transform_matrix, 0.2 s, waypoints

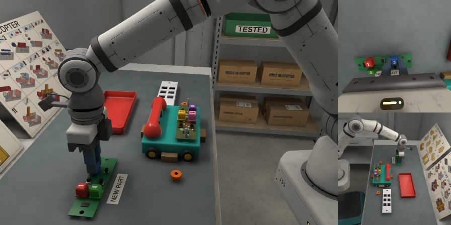R 659 -3 43, 0 1 -100, -21 -98 -1, 18. Camera 547 511 464, -9 -86 -49, -100 10 2
matrix: 0.977 -0.212 0.000 0.659 -0.212 -0.977 0.005 -0.003 -0.001 -0.005 -1.000 0.043; gripper: 0.018

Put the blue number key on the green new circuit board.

matrix: 0.977 -0.212 -0.008 0.658 -0.212 -0.977 0.004 -0.003 -0.009 -0.002 -1.000 0.036; gripper: 0.010
